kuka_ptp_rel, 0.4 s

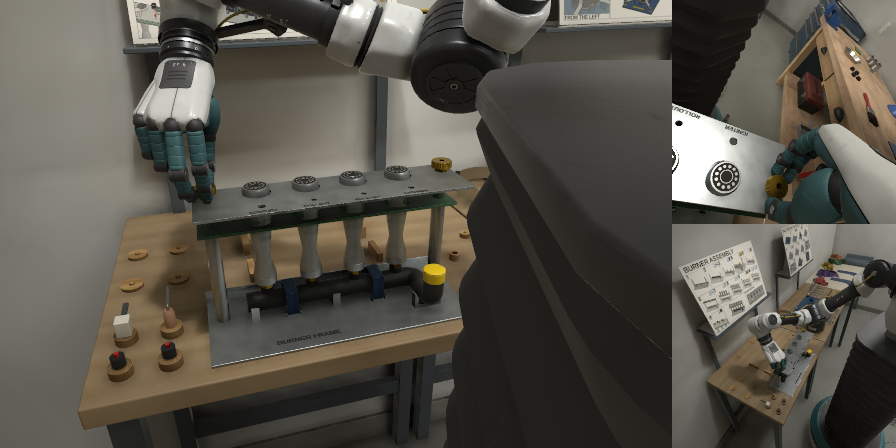R joints 18 36 96 77 -109 -77, 408 -324 193, 1 0 -100, -9 100 0, 21, tips 16 27 125, 24 63 126, 7 63 126, -10 40 66, -21 39 59. Torso joints 462. Base. Camera 187 170 393, 12 -89 -44, -99 -12 -2

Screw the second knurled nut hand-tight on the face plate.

PTP_REL {A1 -17.64, A2 10.17, A3 16.35, A4 -7.58, A5 32.38, A6 40.39}
GRIP(3.0)
SET_thumb({thumb_x 1.8, thumb_y 16.1, thumb_z -5.4})
SET_index({index_x -1.9, index_y -6.9, index_z -3.4})
SET_middle({middle_x -1.1, middle_y -6.3, middle_z -3.6})
SET_ring({ring_x 0.0, ring_y 0.5, ring_z -2.7})
SET_little({little_x 0.2, little_y 0.5, little_z -2.5})
